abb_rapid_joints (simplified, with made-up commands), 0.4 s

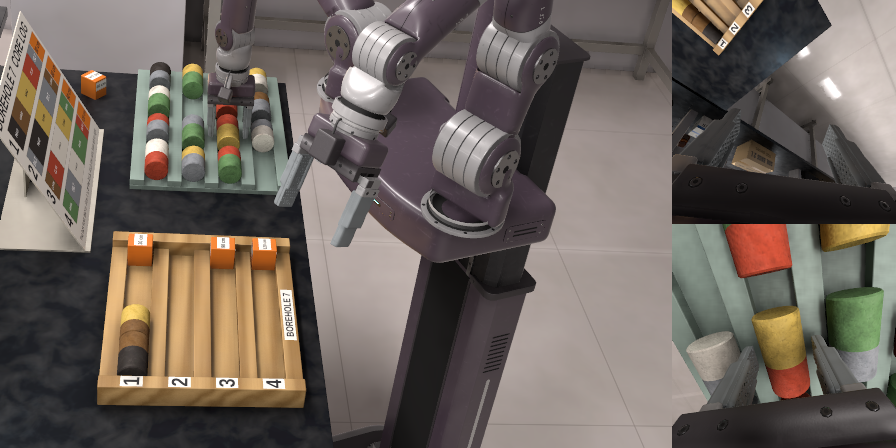R joints 75 52 22 100 -3 7 37, 147 -529 894, -1 0 -100, 94 -34 -1, 61. L joints 19 -16 16 116 0 42 0, 378 296 1295, 37 13 -92, -32 95 0, 94. Torso joints 849. Base. Camera 922 1259 2080, -42 -70 -58, -89 43 13
T_ROB_R: MoveAbsJ [75.4,51.6,21.6,100.4,-2.5,6.6,37.0], v10, fine, tool0;
T_ROB_R: g_MoveTo 61.5;
T_ROB_L: MoveAbsJ [19.0,-16.2,15.6,115.7,0.1,41.7,-0.2], v10, fine, tool0;
T_ROB_L: g_MoveTo 94.0;
Set_torso [849.0];
Set_base [0.0,0.0,0.0];

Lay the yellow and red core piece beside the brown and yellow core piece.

T_ROB_R: MoveAbsJ [75.4,52.2,21.9,100.0,-2.8,5.9,37.2], v20, fine, tool0;
T_ROB_L: MoveAbsJ [18.9,-16.2,15.6,115.8,0.0,41.6,-0.1], v10, fine, tool0;
Set_base [0.2,0.2,0.0];
